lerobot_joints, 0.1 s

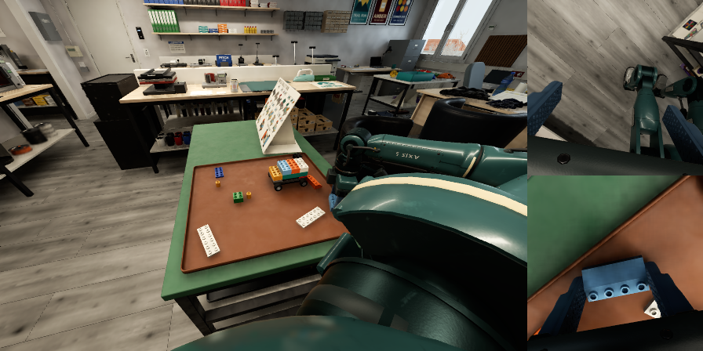R joints 88 117 -96 122 -93 83 -30, 223 -508 883, -1 1 -100, -57 82 1, 63. L joints 134 89 -108 136 109 -106 50, 271 331 1023, 1 0 -100, 1 -100 0, 110. Torso joints 352. Base. Head -44 37. Camera 92 -60 1294, 57 -55 -60, -69 -72 0
{"right_j1.pos": 87.9, "right_j2.pos": 117.0, "right_j3.pos": -96.1, "right_j4.pos": 121.7, "right_j5.pos": -93.0, "right_j6.pos": 83.2, "right_j7.pos": -30.1, "right_grip.pos": 57, "left_j1.pos": 133.5, "left_j2.pos": 89.1, "left_j3.pos": -108.3, "left_j4.pos": 136.4, "left_j5.pos": 109.0, "left_j6.pos": -106.1, "left_j7.pos": 50.4, "left_grip.pos": 100, "t1.pos": 352.2, "forward.pos": 0.0, "left.pos": 0.0, "turn_left.pos": 0.0, "pan.pos": -43.9, "tilt.pos": 37.2}

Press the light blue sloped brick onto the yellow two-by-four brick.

{"right_j1.pos": 87.9, "right_j2.pos": 117.0, "right_j3.pos": -96.1, "right_j4.pos": 121.7, "right_j5.pos": -93.0, "right_j6.pos": 83.1, "right_j7.pos": -30.1, "right_grip.pos": 48, "left_j1.pos": 133.5, "left_j2.pos": 89.2, "left_j3.pos": -108.3, "left_j4.pos": 136.4, "left_j5.pos": 109.0, "left_j6.pos": -106.1, "left_j7.pos": 50.4, "left_grip.pos": 100, "t1.pos": 352.2, "forward.pos": 0.0, "left.pos": 0.0, "turn_left.pos": 0.0, "pan.pos": -43.8, "tilt.pos": 37.2}
